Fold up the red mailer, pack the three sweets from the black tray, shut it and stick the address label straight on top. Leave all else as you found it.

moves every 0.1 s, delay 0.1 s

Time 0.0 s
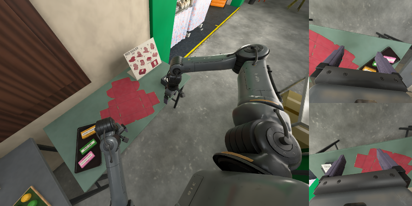C560 R528671357500600500435500424094e593573340 L445673287500600500435500424094e468648205 E450560

hold
E509500
E533501
E566503
E598505
E620505
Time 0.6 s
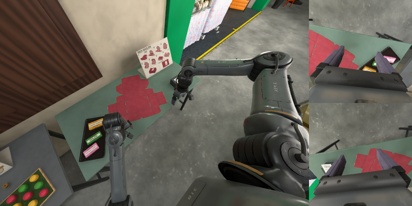C561 R555671347500600500419500441094e615573315 L458673298500600500419500441094e462648213 E464560

E628505
E620505
E597504
E562503
hold
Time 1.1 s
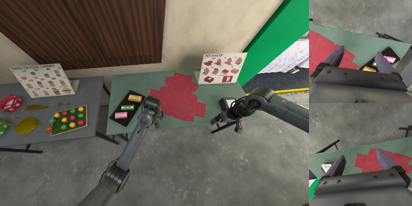C562 R609671296500600500400500496094e640573237 L501673310500600500400500497094e456647237 E498562

hold
hold
hold
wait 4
Le494499505
Le490498509
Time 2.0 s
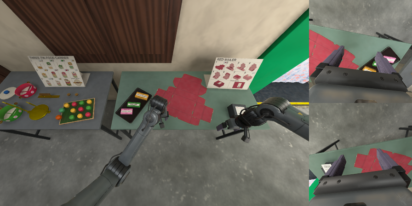C562 R611671292500600500400500501094e640573231 L505673310500600500400500501094e456647240 E500562

Le491498509
hold
hold
hold
B501500498
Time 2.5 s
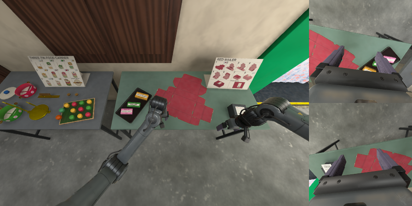C562 R611671292500600500400500501094e640573231 L504673310500600500400500501094e453646242 E500562

B506500489
B514500475
B523499459
B530499446
B535499437
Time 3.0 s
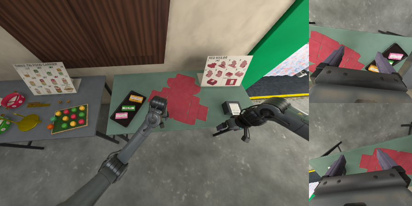C562 R611671292500600500400500501094e640573231 L504673310500600500400500501094e453647242 E500562

B537498432
B538498431
B536498434
B532498441
B527499452
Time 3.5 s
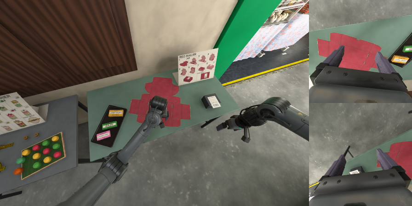C562 R611671292500600500400500501094e640573231 L504673310500600500400500501094e453646242 E500562

B519500465
B510500481
hold
hold
hold
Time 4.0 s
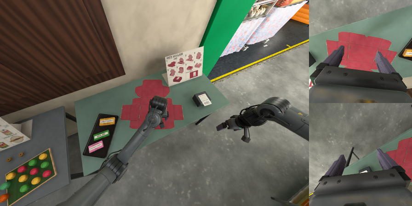C562 R611671292500600500400500501094e640573231 L504673310500600500400500501094e453646242 E500562

hold
hold
L500500501
L500498505503503501500
L500495514508507503500
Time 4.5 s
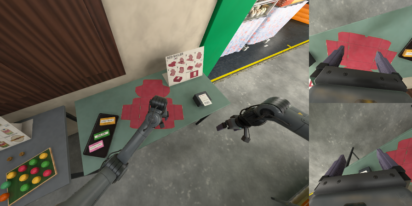C562 R611671292500600500400500501094e640573231 L504672311499600502400499502094e453646242 E500562

L500490524513513504500
L501485534517519506500
L504480541522524509500
L508474546526529512500
L513469547527535514500
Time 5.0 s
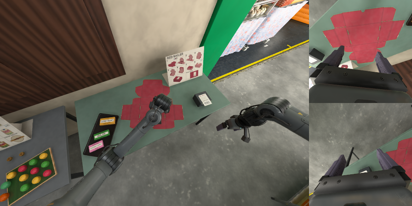C562 R611671292500600500400500501094e640573231 L506663330493592539410478537094e446642252 E500562

L519467545528540517500
L524467540528544520500
L526472531526548523500e469472530
L525482520523550527500e466467529
L518495510518550530500e465464527
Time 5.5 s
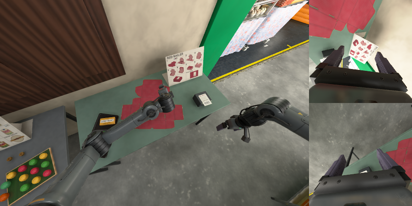C562 R611671292500600500400500501094e640573231 L519648349514562577480426564094e430627269 E500562

L507509500513549532500e465461524
L491522493507548533500e464459520
L472532488501545534500e464457515
L453537484496540534500e466457511
L436537480491535532500e467457507
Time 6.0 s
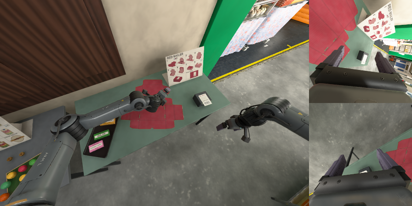C562 R611671292500600500400500501094e640573231 L510660345536572560572438531094e412605279 E500562

L423533477486529530500e468459503
L416524475484524527500e472460500
L415516473482519523500e474463497
L419508471481513519500e479468496
L427502472482509515500e481474494
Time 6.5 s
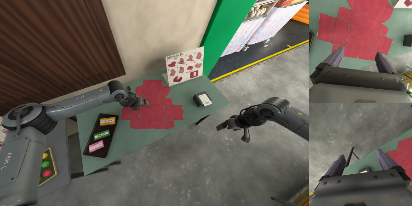C562 R611671292500600500400500501094e640573231 L466672332514596523599484505094e396584278 E500562

L438497474484506512500e486478495
L451495477486504509500e489482495
L465495482490502506500e491488495
L479497489494501504500e496493498
L491498495497501502500
